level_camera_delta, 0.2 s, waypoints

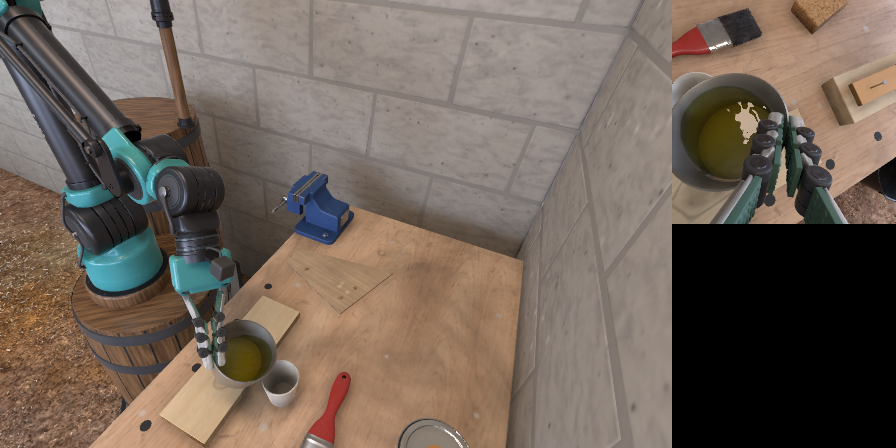R -166 507 308, 14 82 -55, -87 -15 -46, 4. Camera 659, 3 62 79, 100 -5 0

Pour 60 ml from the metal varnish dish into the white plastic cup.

R502501499501500506497
